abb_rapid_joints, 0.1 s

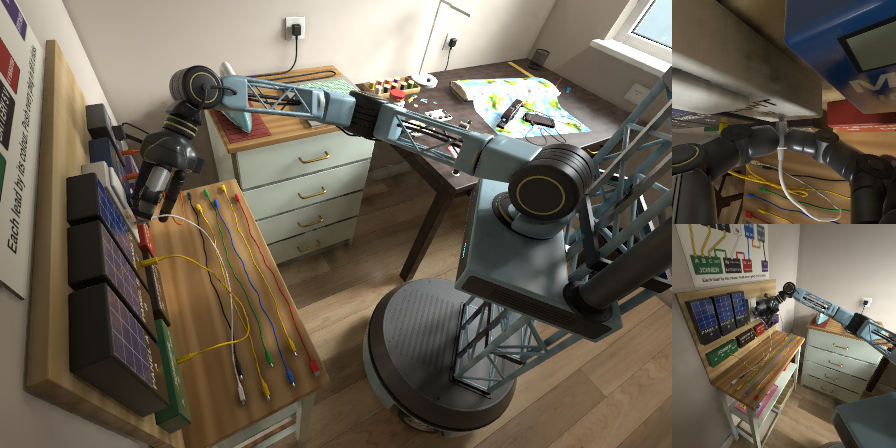R joints 21 98 111 83 107 -65 -70, 804 421 1004, -1 79 -61, 59 -49 -64, 4, tips 0 -16 159, 30 123 158, 0 11 161, -30 110 169. Torso joints 445. Base. Camera 335 703 1519, 18 -64 -75, -92 -37 10
MoveAbsJ [21.4,98.3,111.0,82.6,106.7,-65.2,-70.3], vmax, fine, tool0;
g_MoveTo 3.7;
Set_thumb [0.0,-16.4,158.9];
Set_index [30.3,123.4,158.2];
Set_middle [0.0,10.6,161.3];
Set_ring [-30.3,110.2,168.7];
Set_torso [445.4];
Set_base [0.0,0.0,0.0];

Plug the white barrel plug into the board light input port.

MoveAbsJ [21.3,98.3,111.0,82.5,106.6,-65.0,-70.2], vmax, fine, tool0;
g_MoveTo 0.0;
Set_thumb [0.0,-8.4,154.1];
Set_index [30.3,125.3,156.2];
Set_middle [0.0,-1.5,154.2];
Set_ring [-30.3,114.2,165.5];
Set_base [0.1,0.0,0.0];
